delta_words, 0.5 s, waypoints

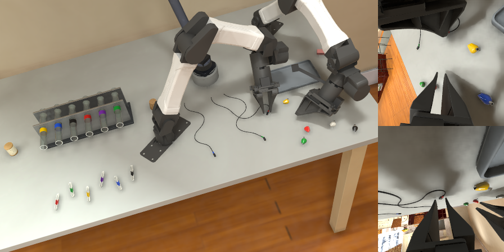R 75 1110 943, 8 73 -67, 99 0 11, 20. L 177 1092 905, -56 77 -30, 49 60 63, 15. Camera 1126, -13 77 63, 99 17 0

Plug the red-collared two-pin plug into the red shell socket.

R right 1 down 3 tipaway 0 close 9 L right 0 tipaway 0
